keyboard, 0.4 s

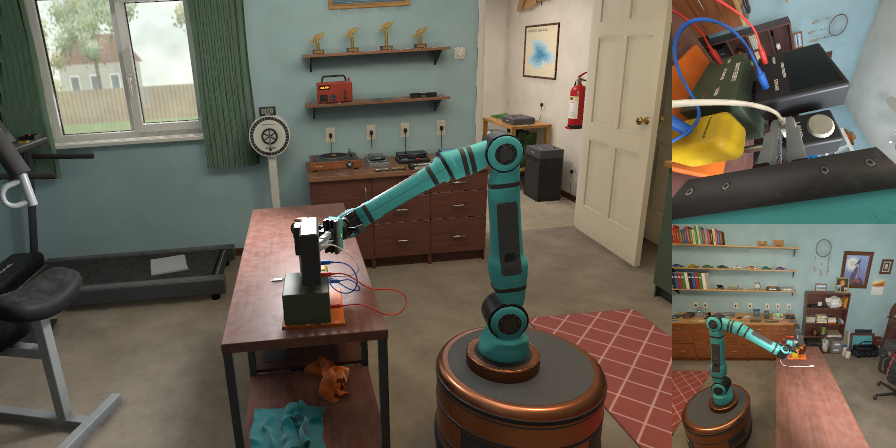R -83 566 1534, -45 0 -89, 0 -100 0, 8. Base. Camera 734, -2 31 95, 100 5 0

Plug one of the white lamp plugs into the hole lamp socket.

> d3 w2 x8
